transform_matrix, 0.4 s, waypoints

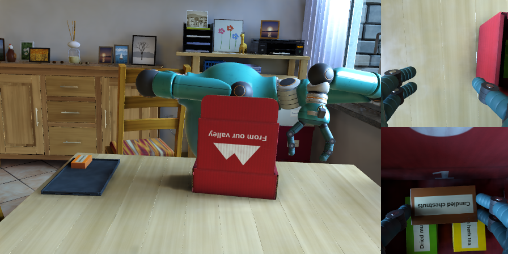R 565 49 50, 34 0 -94, 4 -100 2, 84, tips 0 -52 146, 12 49 147, -12 50 147. L 497 257 106, 26 -9 -96, 2 -99 10, 74, tips 0 46 145, 12 -45 146, -12 -45 146. Base. Camera 1553 61 422, -96 -14 -24, -15 99 3
right matrix: 0.939 0.044 0.341 0.565 0.047 -0.999 -0.002 0.049 0.340 0.018 -0.940 0.050; gripper: 0.084; thumb: 0.000 -0.052 0.146; index: 0.012 0.049 0.147; middle: -0.012 0.050 0.147
left matrix: 0.965 0.019 0.262 0.497 0.045 -0.995 -0.094 0.257 0.259 0.102 -0.961 0.106; gripper: 0.074; thumb: 0.000 0.046 0.145; index: 0.012 -0.045 0.146; middle: -0.012 -0.045 0.146
base: 0.000 0.000 0.000

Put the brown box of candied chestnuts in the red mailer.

right matrix: 0.942 -0.001 0.334 0.541 0.003 -1.000 -0.011 0.039 0.334 0.012 -0.942 0.103; gripper: 0.096; thumb: 0.000 -0.058 0.146; index: 0.012 0.056 0.147; middle: -0.012 0.056 0.147
left matrix: 0.965 0.019 0.262 0.496 0.045 -0.995 -0.093 0.257 0.259 0.102 -0.960 0.107
